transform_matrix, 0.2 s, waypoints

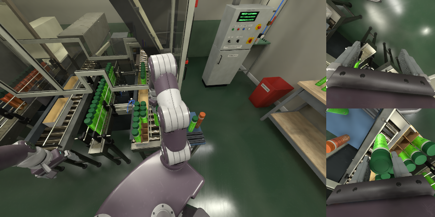R 381 -373 401, -1 0 -100, -15 99 0, 51. L 412 213 441, 0 0 -100, 0 100 0, 94. Base. Head -45 52. Camera -4 -55 1042, 43 -43 -79, -71 -71 0
right matrix: -0.989 -0.150 -0.014 0.381 -0.150 0.989 0.001 -0.373 0.014 0.003 -1.000 0.401; gripper: 0.051
left matrix: -1.000 0.000 -0.002 0.412 0.000 1.000 0.002 0.213 0.002 0.002 -1.000 0.441; gripper: 0.094
base: 0.000 0.000 0.000
head: -0.785 0.907

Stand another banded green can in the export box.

right matrix: -0.993 -0.116 -0.008 0.413 -0.116 0.993 0.008 -0.332 0.007 0.009 -1.000 0.401; gripper: 0.041
left matrix: -1.000 0.000 -0.001 0.412 0.000 1.000 0.000 0.213 0.001 0.000 -1.000 0.441
